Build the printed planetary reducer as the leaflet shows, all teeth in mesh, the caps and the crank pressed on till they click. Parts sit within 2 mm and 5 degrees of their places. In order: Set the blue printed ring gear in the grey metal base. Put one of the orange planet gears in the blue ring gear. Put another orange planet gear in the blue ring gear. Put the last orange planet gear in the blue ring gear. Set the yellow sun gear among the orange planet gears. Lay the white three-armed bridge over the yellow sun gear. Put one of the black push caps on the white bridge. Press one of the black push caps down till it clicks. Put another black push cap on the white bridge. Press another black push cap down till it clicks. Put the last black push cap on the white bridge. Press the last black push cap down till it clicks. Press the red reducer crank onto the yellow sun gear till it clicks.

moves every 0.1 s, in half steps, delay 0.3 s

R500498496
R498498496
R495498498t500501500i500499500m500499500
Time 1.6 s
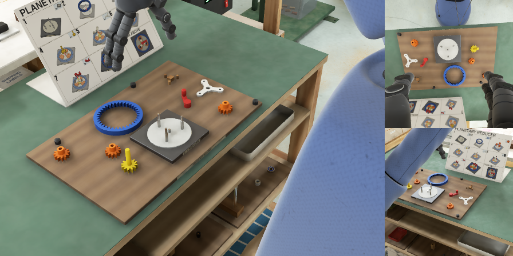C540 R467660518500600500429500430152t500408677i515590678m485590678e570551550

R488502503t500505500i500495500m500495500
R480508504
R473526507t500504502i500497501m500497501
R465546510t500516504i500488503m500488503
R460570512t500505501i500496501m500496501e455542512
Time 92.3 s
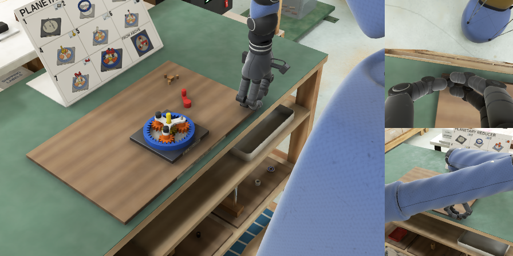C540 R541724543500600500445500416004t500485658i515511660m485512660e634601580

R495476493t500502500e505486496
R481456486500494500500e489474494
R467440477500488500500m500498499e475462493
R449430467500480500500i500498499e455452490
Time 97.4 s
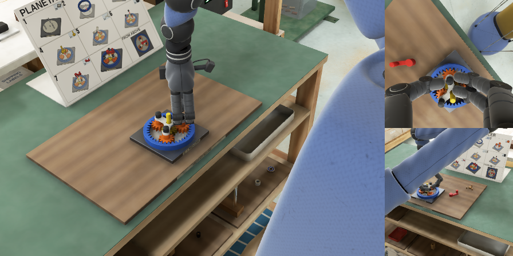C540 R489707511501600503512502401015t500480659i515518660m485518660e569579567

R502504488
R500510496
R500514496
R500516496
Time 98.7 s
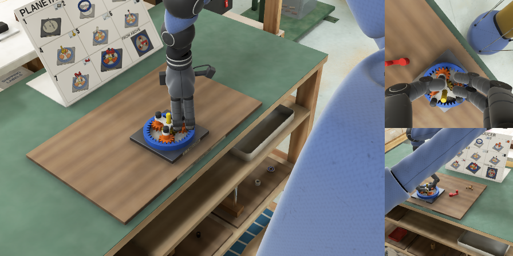C540 R490708506501600504512504401014t500482655i515519660m485518660e565578566

R500474506499492498500t500490506
R503476512500486500500
R502486516498480501500t500503497
R504494524498472501500t500506495
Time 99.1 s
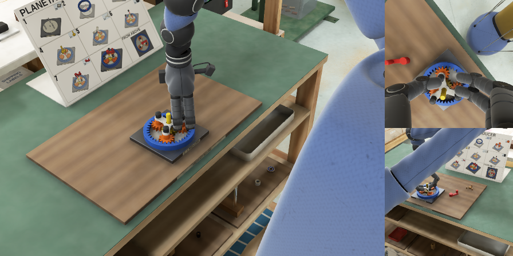C540 R489706506501600503514503401029t500472662i515523660m485523660e565578565

R502498532500466500500
R503498533500462500500e527500508
R502498532500460500500e529498507
R503496533500460500500e529500507
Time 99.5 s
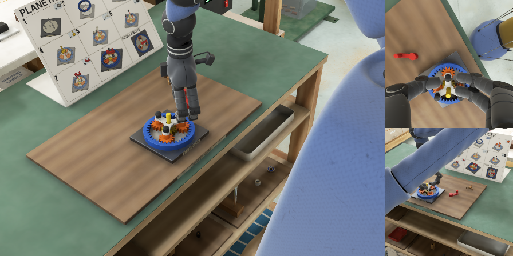C540 R490704511500600503530502405027t500473660i515523660m485523660e570576567

R504498535500462500500e527504508
R502498536500462500500
R501498534500460500500
R503500533500460500500
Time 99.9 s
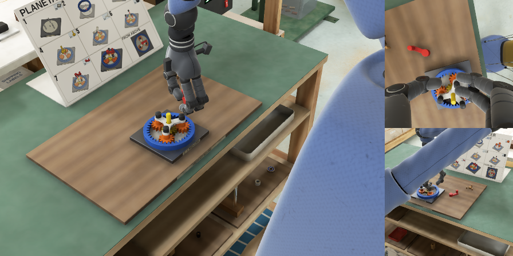C540 R491704519500600502556502417026t500475659i515523660m485523660e576576568

R503504533500462500500
R503508533500462500500e516506507
R501512534500462500500e513506505
R502518536500462500500e512512508
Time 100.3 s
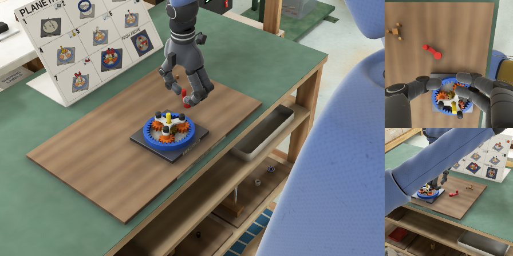C540 R491704526500600501577501437026t500475659i515523660m485523660e581576570

R504520535500462500500e509514507
R504520531500464500500
R503520527500468500500
R502520521502474499500
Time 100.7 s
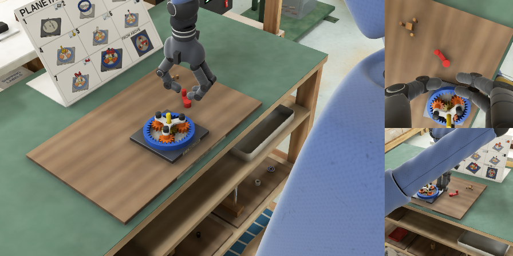C540 R492708534500600500592500461026t500475659i515523660m485523660e584577571

R502516514502482499500
R500510506501490502500
R501504502501496502500
hold
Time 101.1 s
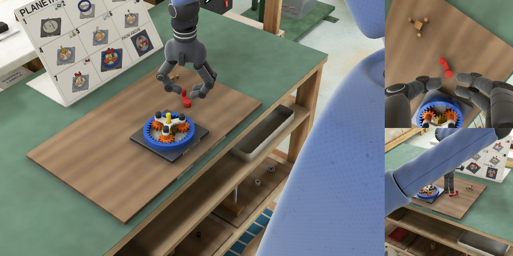C540 R492713540501600500598499482026t500475659i515523660m485523660e585580572

R499498498
hold
hold
hold
hold
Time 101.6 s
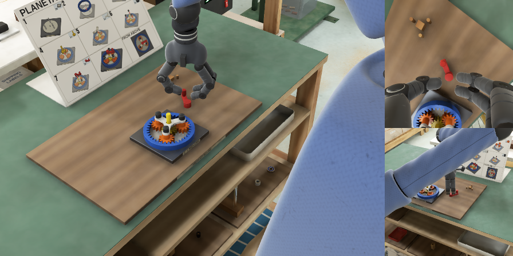C540 R492714541500600500599500485026t500475659i515523660m485523660e585581573

hold
R498510494
R498522494
R498530494
R500528496t500503500i500496500m500495500
R501526497t500504500i500495500
R501522497t500504500
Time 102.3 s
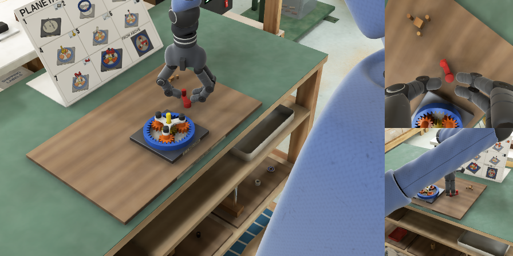C540 R492717541500600500599500484026t500475659i515523660m485523660e584582573

R501514497t500499500i500499500m500499500
R500504496t500503497i500497498m500496498
Rt500502500i500499500m500499500e497496497
Rt500503499i500497499m500497499
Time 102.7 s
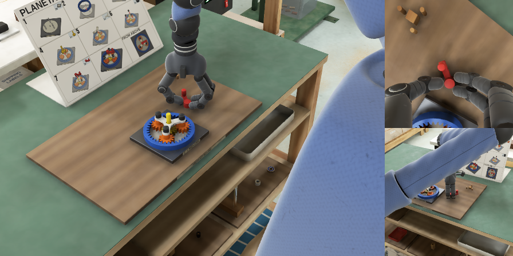C540 R492723541500600500599500484018t500478659i515519660m485519660e582586574

Rt500502501i500498501m500498501
Rt500504500i500496500m500495500
Rt500499500i500500501m500499500
Rt500506496i500496497m500496497
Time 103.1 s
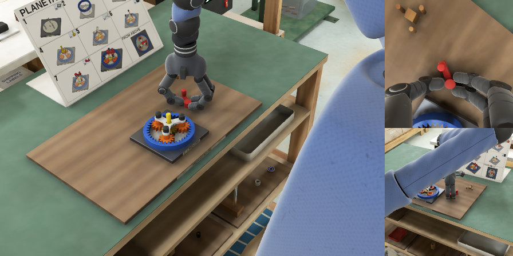C540 R492723540500600500599500485014t500480658i515517659m485517660e581585574

Rt500512493i500491495m500491495
Rt500517490i500487492m500487492
Rt500515492i500487493m500487493
Rt500516492i500485493m500486493
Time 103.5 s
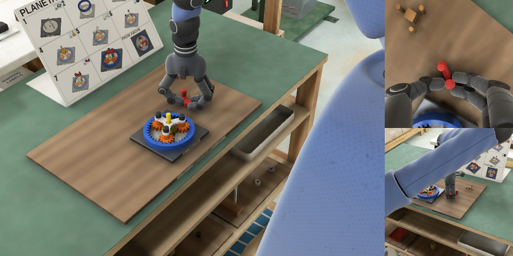C540 R492723541500600500599500484011t500482657i515516659m485515659e581585574

hold
Ri500485492
R499498498
R499492498
R498486494500502500500
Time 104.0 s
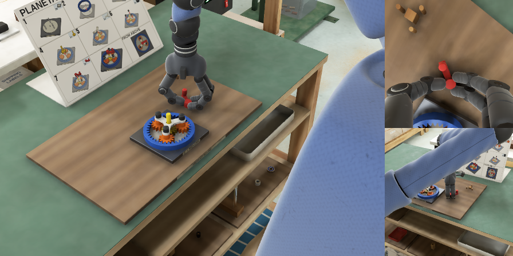C540 R492723540500600500599500485010t500483658i515516660m485515660e581585574

R497474488499506498500
R494462481501514497500
R490456470501522497500
R486454460501528497500
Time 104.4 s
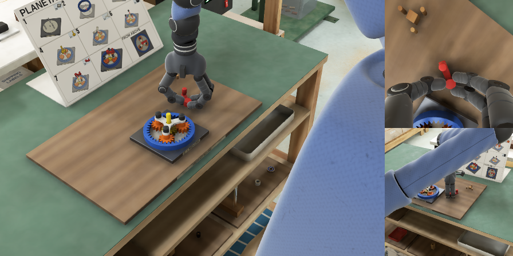C540 R492722540500600500599500483010t500483658i515516660m485515660e582585574

R486456456501534497500
R485456452498538496500
R484456450498540496500e477482486
R483456449498540496500e473480483
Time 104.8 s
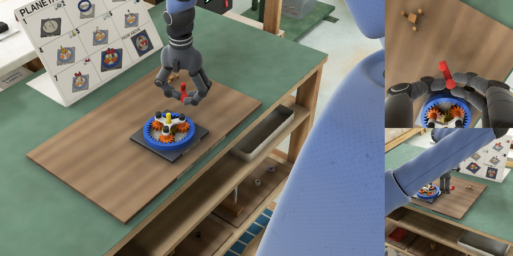C540 R489713534502600500594499467010t500483658i515516660m485515660e579581571

R481456449498540496500
R483464449498540496500
R484474450498540496500
R484486450498538496500
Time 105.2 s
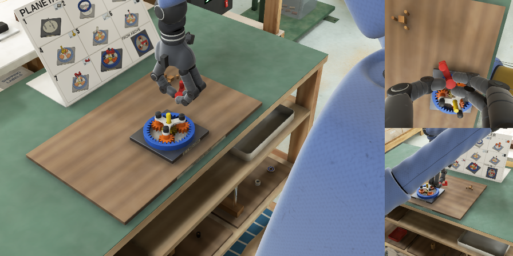C540 R486704524504600499581496441009t500483658i515516660m485515660e574576568

R484496455499536498500
R485500459497532499500e477510497
R491506467497526499500
R494508474499518498500i500484490m500485491
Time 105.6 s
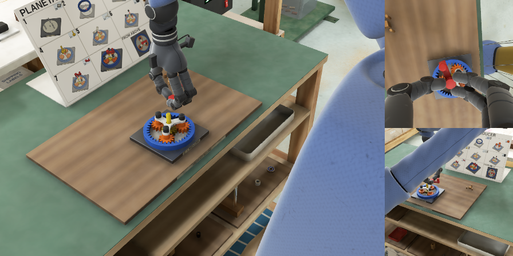C540 R483700514505600497560495420009t500483658i515516660m485515660e568575565

R496508484499510498500
R497506493
hold
hold
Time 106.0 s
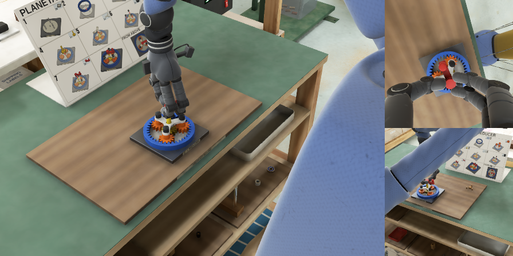C540 R481701508506600496546493411009t500483658i515516660m485515660e564577564

hold
hold
hold
hold
hold
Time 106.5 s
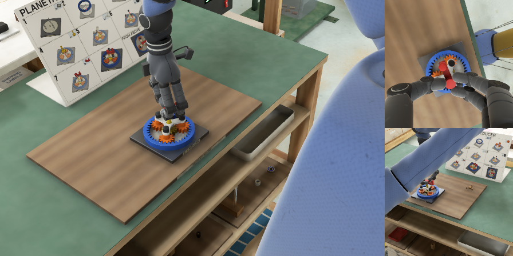C540 R481702508506600495545493411009t500483658i515516660m485515660e563578565

Rt500514492
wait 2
R500500496500502500500
R500502494
R500504496
R500504496
R501508497
R499510498
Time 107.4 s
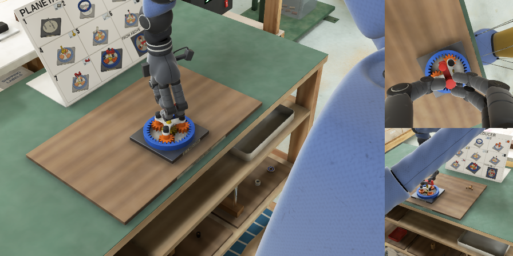C540 R480703508506600495544493411009t500483658i515516660m485515660e563578565

R499510498
R498508496
R500504496
R501500497
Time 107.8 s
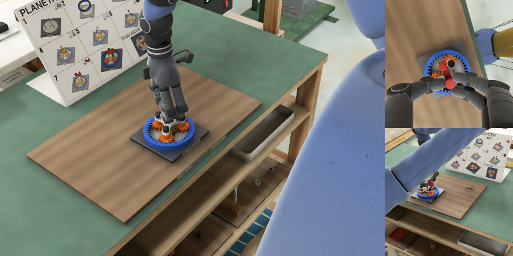C540 R480705508506600495544493411009t500483658i515516660m485515660e562579565

hold
hold
R499502498t500515492i500483489
R499504498m500484491
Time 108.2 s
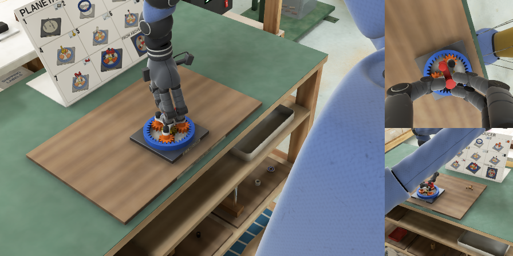C540 R481706508506600495544493411009t500483658i515516660m485515660e562580565

R501508497
R501512497
R501516497
R501520497t500517490i500484492m500485492
R501522497
R499522498
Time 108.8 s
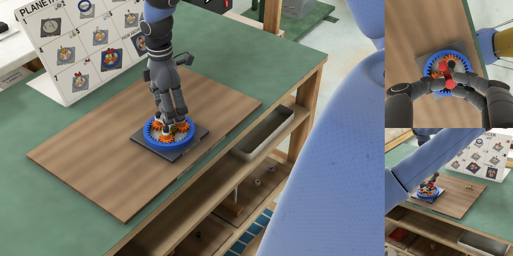C540 R481706508506600495545493411010t500483657i515516660m485515660e562581566

hold
hold
hold
hold
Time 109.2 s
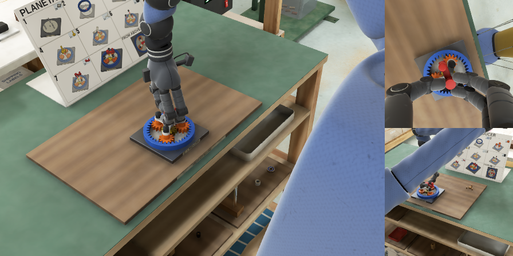C540 R480707508506600495545493411010t500483657i515516659m485515659e561581566

R500510496
R502504495
R502502495
R501498497t500513493i500487493m500488494
Rt500504498i500495498m500496498
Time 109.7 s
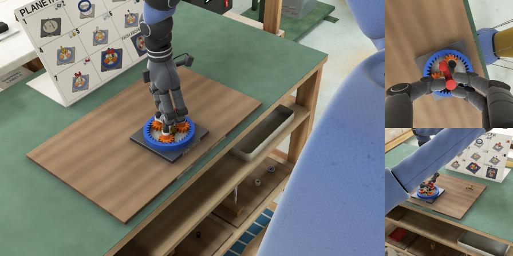C540 R480707508506600495545493411010t500484656i515517660m485515659e561582566

Rt500499500i500501500m500501500
Rt500498500i500502500m500502500
Rt500496500i500504500m500504500
R500500496
Rm500503500e500500500
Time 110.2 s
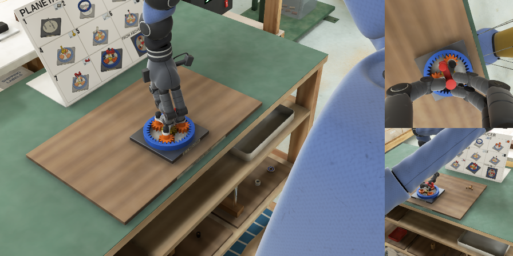C540 R480707508506600495544493411010t500483656i515517661m485515660e561581566

Rm500503500
Rt500499501
hold
Rt500499501
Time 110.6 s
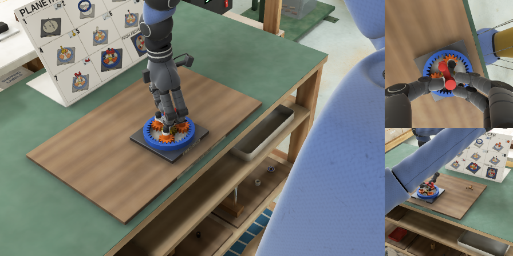C540 R480707508506600495544493411017t500479656i515520661m485519660e561581566

Rt500499501
hold
R501494497
R502482499
R506466500501500502500
R518442506
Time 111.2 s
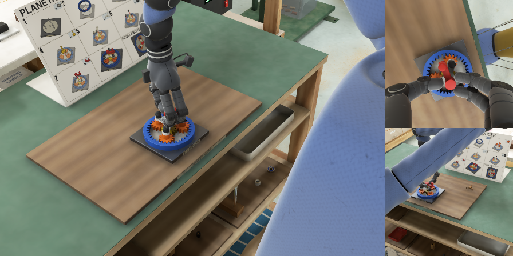C540 R481707508506600495544493411020t500478658i515521661m485521660e561581565

R533426512503500501500e558458500
R552434522503500501500e576460505
R571458529503500503500e588478513
R583480539503500503500e601496523
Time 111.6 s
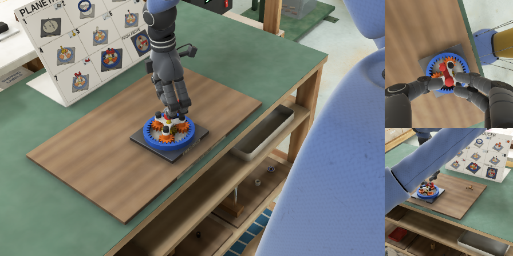C540 R483698509505600495544494411020t500478658i515521661m485521660e566578565

R589494543503500503500e603508524
R586498540e602512523
R577500533503500501500
R558502526504500500500
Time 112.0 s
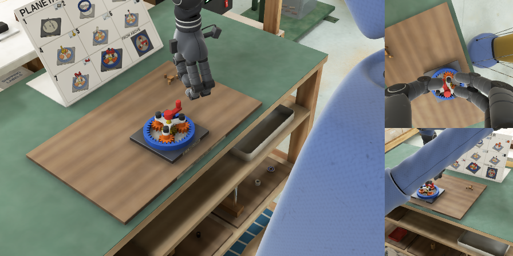C540 R498691516502600498545497411020t500478658i515521661m485521660e584571568

R542504517
R523504508502500499500
R510502502
R504500498
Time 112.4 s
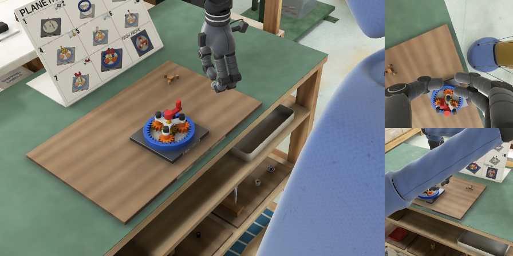C540 R513692524500600500545500411020t500478658i515521661m485521660e603574572

R501498497
hold
hold
hold
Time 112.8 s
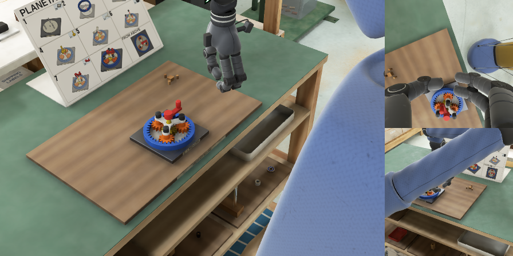C540 R515693525500600500545500411020t500478658i515521661m485521660e607575573

hold
hold
hold
hold
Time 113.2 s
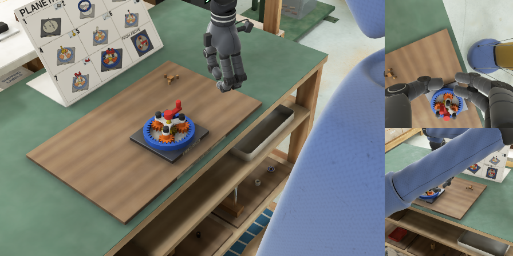C540 R515692525500600500545500411020t500478658i515521661m485521660e607575573

hold
hold
hold
hold
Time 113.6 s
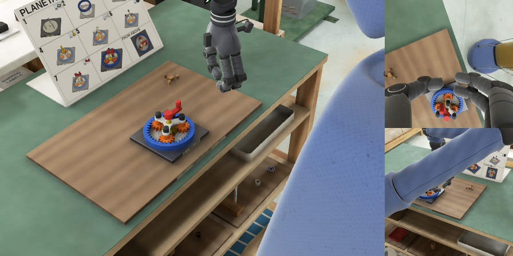C540 R515692525500600500545500411020t500478658i515521661m485521660e607575573

done
